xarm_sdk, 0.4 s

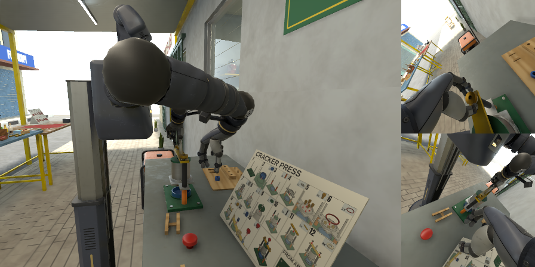R 318 -267 252, 0 0 -100, -39 92 0, 43, tips 14 18 124, 24 76 126, 6 76 125, -10 40 66, -21 39 60. L 249 115 233, 0 1 -100, 14 -99 -1, 29, tips 20 -25 124, 25 -69 126, 5 -69 126, -9 -42 56, -22 -42 51. Base. Camera 162 -871 466, 20 97 -17, 98 -20 1
right.set_servo_cartesian([317.9, -266.6, 251.6, -179.9, 0.2, -157.2])
right.set_gripper_position(377)
right.move_thumb(14.5, 18.0, 124.1)
right.move_index(24.0, 75.5, 125.5)
right.move_middle(6.4, 75.7, 125.1)
right.move_ring(-9.6, 40.1, 65.6)
right.move_little(-21.4, 39.1, 59.7)
left.set_servo_cartesian([249.3, 114.5, 232.6, -179.7, 0.2, 8.0])
left.set_gripper_position(253)
left.move_thumb(20.0, -25.4, 124.0)
left.move_index(25.1, -69.2, 126.0)
left.move_middle(5.2, -68.8, 125.9)
left.move_ring(-9.3, -41.6, 56.0)
left.move_little(-21.7, -41.7, 50.9)
base.move(0.0, 0.0, 0.0)

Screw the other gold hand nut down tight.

right.set_servo_cartesian([318.0, -266.3, 251.5, -179.9, 0.1, -157.2])
right.set_gripper_position(382)
right.move_thumb(14.6, 18.0, 124.1)
right.move_index(23.9, 75.6, 125.5)
right.move_middle(7.1, 76.4, 124.9)
right.move_ring(-9.6, 40.1, 65.7)
right.move_little(-20.8, 38.9, 59.2)
left.set_servo_cartesian([251.2, 115.1, 232.6, -180.1, -0.1, 47.2])
left.set_gripper_position(396)
left.move_thumb(16.5, -17.4, 124.0)
left.move_index(24.1, -77.8, 125.0)
left.move_middle(5.7, -76.9, 124.9)
left.move_ring(-10.3, -40.3, 61.8)
left.move_little(-20.7, -39.2, 57.5)
